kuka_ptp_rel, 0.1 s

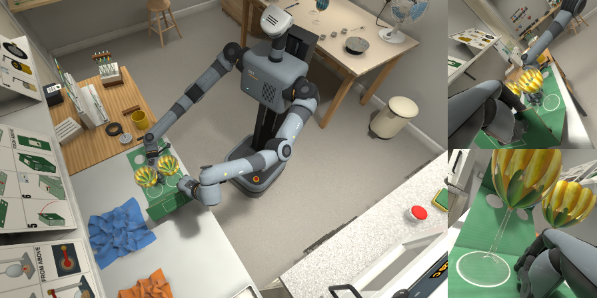R joints 48 23 -20 41 105 -49 -64, 742 -118 11, 18 56 -81, 66 54 52, 0, tips 24 44 80, 24 50 125, 6 44 75, -13 40 67. L joints 69 27 -24 51 86 -86 -60, 714 94 217, 7 -16 -99, -8 98 -16, 0, tips 15 -42 121, 24 -52 124, 6 -45 64, -14 -43 56. Torso joints 633. Base. Camera 900 463 1169, -39 -36 -85, -68 73 0

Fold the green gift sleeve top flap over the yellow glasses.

L: PTP_REL {A1 0.76, A2 -0.49, A3 -0.36, A4 -1.29, A5 -0.14, A6 -0.31, A7 -0.49}
L: GRIP(0.4)
L: SET_thumb({thumb_x 0.9, thumb_y 1.3, thumb_z 0.7})
